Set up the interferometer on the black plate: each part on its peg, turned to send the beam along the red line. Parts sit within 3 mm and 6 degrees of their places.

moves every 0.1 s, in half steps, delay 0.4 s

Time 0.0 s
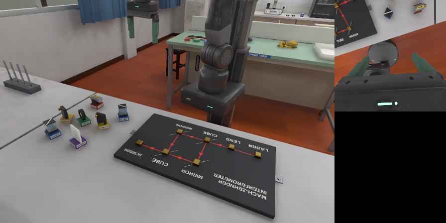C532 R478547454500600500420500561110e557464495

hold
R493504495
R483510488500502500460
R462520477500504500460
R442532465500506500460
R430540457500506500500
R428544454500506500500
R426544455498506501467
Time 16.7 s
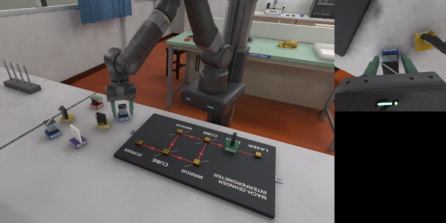C532 R457619428500600500405500469057e511488454

R501498502500500500477
hold
hold
hold
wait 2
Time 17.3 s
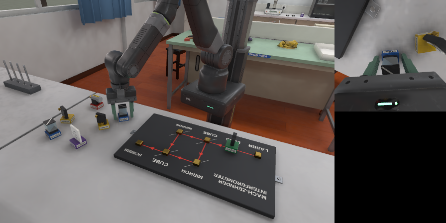C532 R457620428500600500405500469057e510489453

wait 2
R504484499
R512466495500498500500
R533452486500494500500
R556446477500488500500
R575452469500482500500
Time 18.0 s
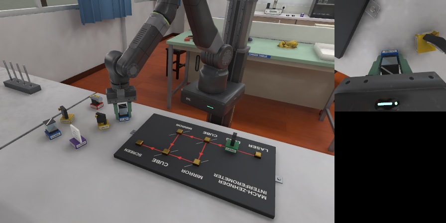C532 R458619428500600500405500469040e511488454

R583466462500480500500
R585480461500476500500
R586486462500474500500
R586488462499472498500
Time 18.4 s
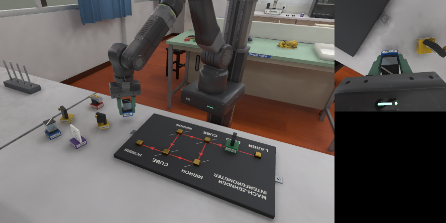C532 R466609424500600500407500463040e522481456

R584492464499472498500
R583496462500472500500
R583498462500472500500
R584498464499470498500
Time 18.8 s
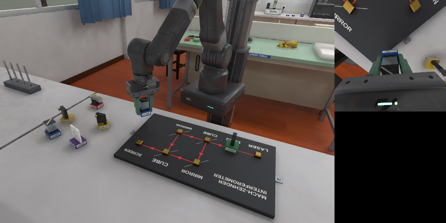C532 R485605415500600500416500446040e534477455

R584500464499470498500
R583500462499472498500
R583502462500474500500
R586506462500476500500
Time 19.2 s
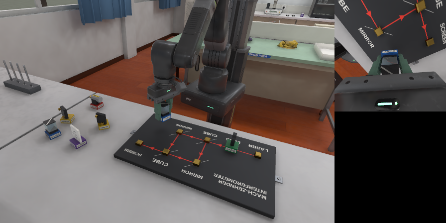C532 R503605406499600500430500429040e543476453

R586510462499478498500
R577514467499482498500
R562518474499486498500
R537518485499492498500
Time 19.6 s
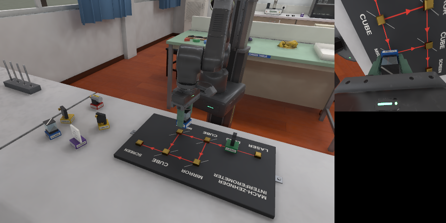C532 R522606398499600500446500416040e552476450

R515512493500496500500
R503506500
hold
hold
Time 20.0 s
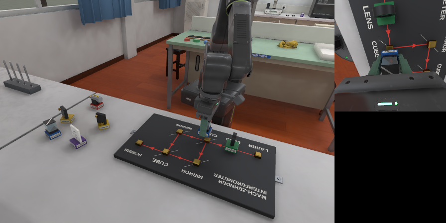C532 R538609391500600500458500409040e558479445

hold
hold
hold
R497496503
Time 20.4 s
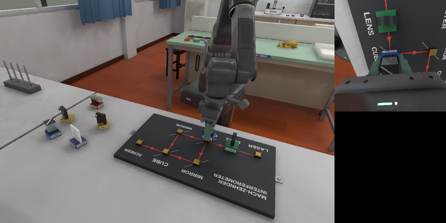C532 R539611390500600500458500409040e559479444

hold
R498498504
hold
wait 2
R501502502
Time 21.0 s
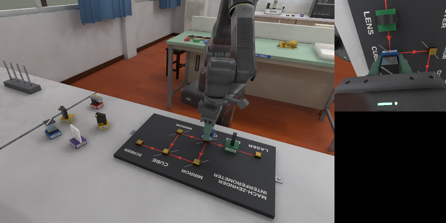C532 R538611390500600500458500409040e558479444

R501506502
R498510501
R498510501
R500508503
R500508503
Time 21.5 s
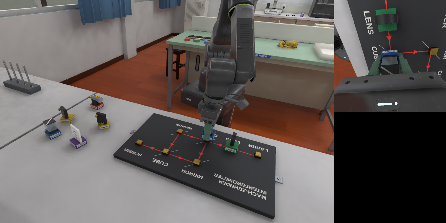C532 R538612390500600500458500409040e558480443

R500508503
R501506502
R501504502
R500504503
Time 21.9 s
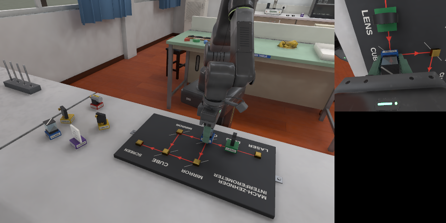C532 R538614390500600500458500409040e558481441

R500502503
R500500503
hold
hold
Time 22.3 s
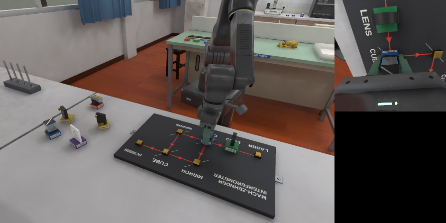C532 R538616390500600500458500409040e558482440

R500498503
hold
hold
hold
R500498503500500500514
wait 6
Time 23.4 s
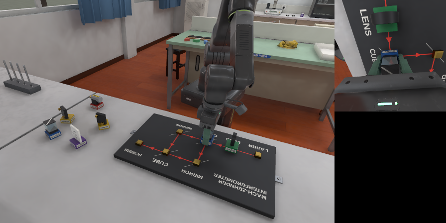C532 R538616391500600500458500409054e558482440

hold
R500482500
R498460501
R491426505500502500500
R478404508500508500500
R446412514500518500500
R413436520500530500500
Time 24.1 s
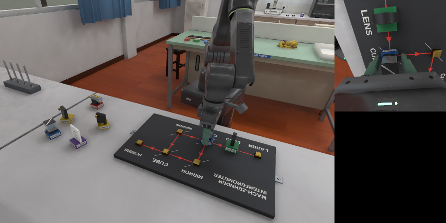C532 R538612390500600500458500409054e558480443

R393460524500540500500
R387478527500548500500
R385490528500554500500
R387496527500556500500
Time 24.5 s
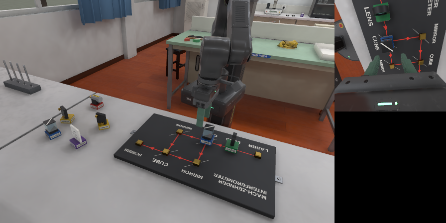C532 R527594393500600500446500416054e554473456

R387500527501558502500
R387500527501558502500
R388500525501558502500
R388502525500558500500
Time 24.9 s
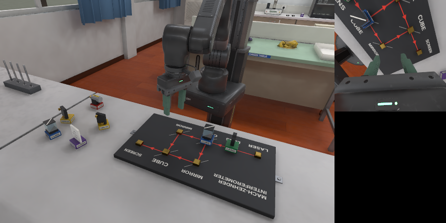C532 R502591398501600500418500443054e544474457

R387504527498558501500
R387506527500556503500
R387510527501552502500
R391518526501546502500
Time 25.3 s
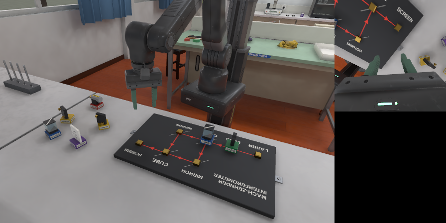C532 R476591404501600500401501485054e531478455

R404528522500536500500
R423532520498526501500
R455528511500514503500
R485518504
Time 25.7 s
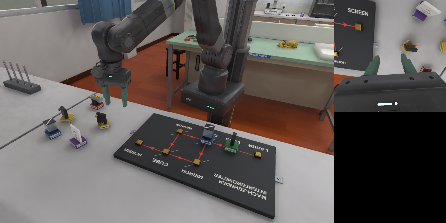C532 R451594410501600500403500525054e516486453

R500508500
R503500500500500500500
R503498500
hold
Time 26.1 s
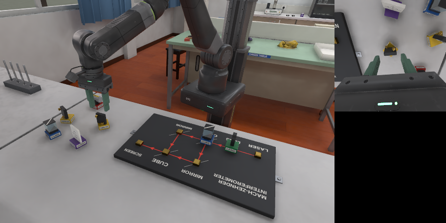C532 R440600412500600500407500537054e508492451

hold
hold
R503498500
R504498499
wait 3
R501512502
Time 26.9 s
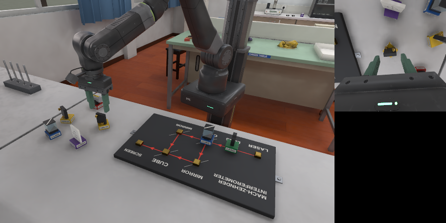C532 R440601412500600500407500537054e508492451

R501528502
R503546500
R503554500
R503540500
R501520502
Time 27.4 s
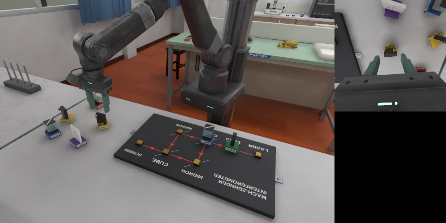C532 R440603412500600500407500537054e507493450

hold
R501500502
R501498502500498500478
hold
